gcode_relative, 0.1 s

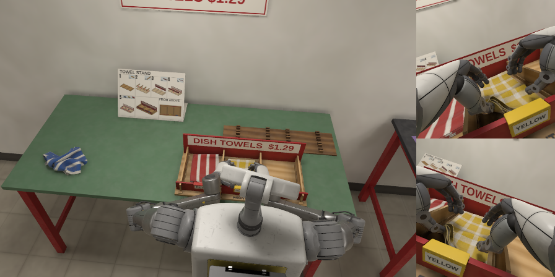R 624 -47 76, 37 35 -86, 92 -1 39, 50, tips 13 18 134, 25 83 135, 7 84 135, -11 84 131. L 624 50 75, 36 -37 -86, -92 1 -40, 50, tips 13 -18 134, 25 -84 135, 7 -84 135, -12 -84 132. Base. Camera -448 76 1363, 71 7 -70, 10 -99 1

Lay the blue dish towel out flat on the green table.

T1 G91 G1 X-0.2 Y0.0 Z1.4 A0.0 B0.0 C0.0 S49.8
T2 G91 G1 X-0.4 Y-0.3 Z1.4 A0.0 B0.0 C0.0 S50.0
